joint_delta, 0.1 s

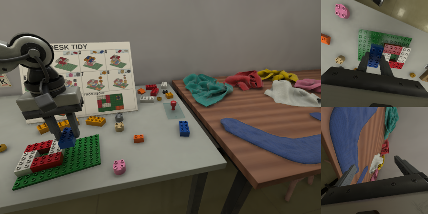R joints -5 46 47 130 -119 78 -112, 416 -441 134, 91 0 -42, 38 44 81, 110. L joints 115 54 -104 104 -74 93 -112, 428 245 81, 0 -1 -100, -32 95 -1, 30. Torso joints 218. Base. Head 0 30. Camera 130 0 336, 87 0 -50, 0 -100 0

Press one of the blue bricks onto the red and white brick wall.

R500500500500499500501500 L498589497486470533423490 B500500500 E499500
